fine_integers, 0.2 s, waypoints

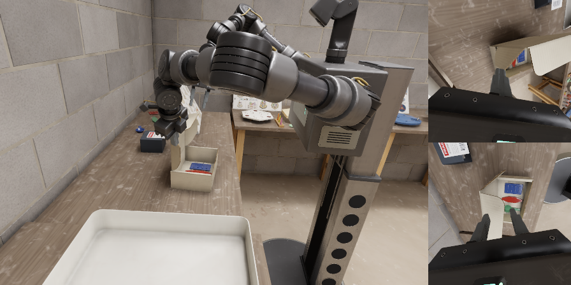R 534 -83 297, 17 12 -98, -95 -24 -19, 44. L 567 181 236, 2 -43 -90, -41 -82 39, 0. Base. Camera 378 933 581, 7 -91 -41, -99 -10 5
53375,-8301,29716,-23306,17943,-870,4401,56716,18115,23642,26420,-5665,1576,0,0,0,0

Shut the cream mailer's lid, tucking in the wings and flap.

54640,-13348,29174,-25214,13347,343,1139,57005,19580,22427,24931,-2020,808,0,7,1,1
